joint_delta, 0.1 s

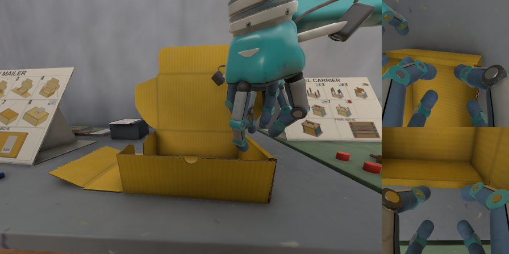R joints 95 50 -72 102 99 -95 121, 454 -152 107, 0 -6 -100, 67 -74 5, 45, tips 0 -30 124, 30 0 124, 0 28 123, -28 0 123. L joints 112 21 -78 107 -99 73 -27, 369 -107 123, 34 -27 -90, -76 -64 -10, 29, tips 0 22 123, 22 0 123, 0 -21 123, -46 0 126. Torso joints 319. Base. Head 0 12. Camera 172 0 162, 98 0 -21, 0 -100 0

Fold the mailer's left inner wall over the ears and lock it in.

R508497504493507492499498t500503499i498500499m500500500r500500500 L486588496585505492498511t500507500i508500500m500491500r515500497 B500500500
